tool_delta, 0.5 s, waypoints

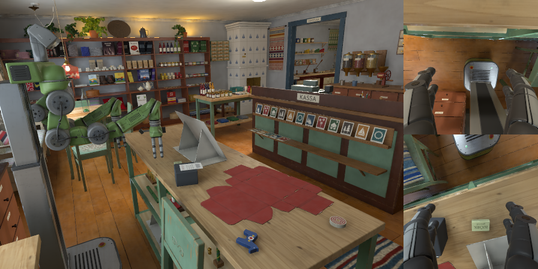R -269 486 1336, 0 100 0, -20 0 98, 126, tips 18 -74 147, 18 74 147, -18 74 147, -18 -74 147. L -558 503 1570, 0 100 0, 47 0 -88, 126, tips 18 74 147, 18 -74 147, -18 -74 147, -18 74 147. Base. Camera 607, -1 29 96, 100 5 0

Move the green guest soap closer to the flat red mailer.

R432523507500500500483t500513500i500488500m500488500r500513500 L500500500500500500500 B500500500
